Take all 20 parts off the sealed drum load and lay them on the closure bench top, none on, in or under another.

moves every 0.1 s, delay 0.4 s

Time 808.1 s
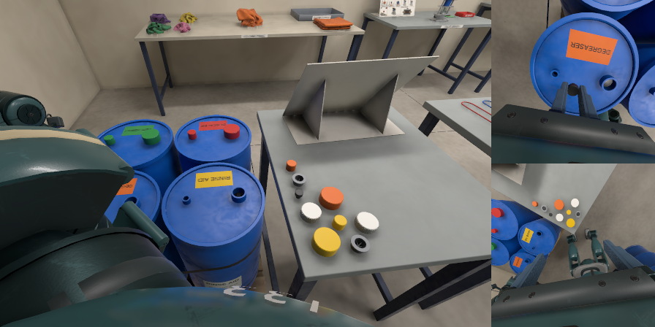C544 R555513309500600500577501436110e560480238 L405610334500600501600500509021e385546262 E540544

L557500509e510502550
L556500508
L555500508
L555500508
L556500509
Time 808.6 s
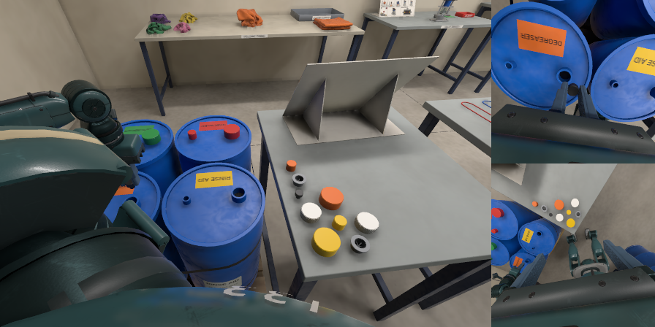C544 R555513309500600500577501436110e561480238 L434609339499600500600501509021e386546283 E540544

L556500509
L556500508
L556500508
L556500508
L556500509
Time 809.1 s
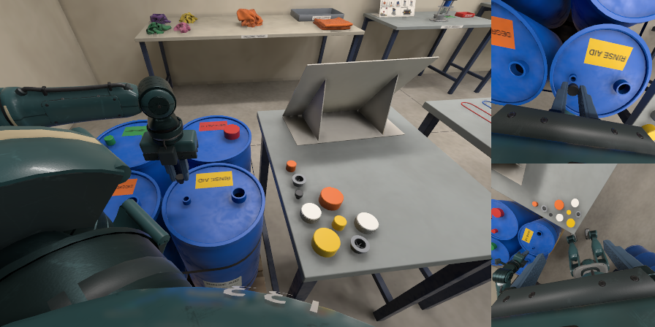C544 R555513309500600500577501436110e561480237 L464609344500600500600500509021e397546311 E540544

L556500509e551497532
L556500508e553496526
L555500508e554496520
L556500509
L556499509
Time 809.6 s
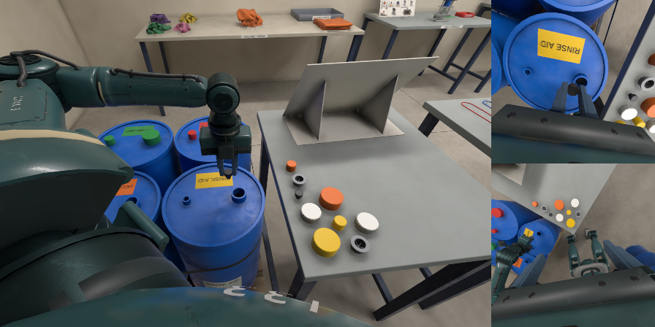C544 R555513309500600500577501436110e561480238 L494609348500600500600500509021e421545335 E540544

L555500508
L555503509
L555507509
L553512508
L544522507e548510493
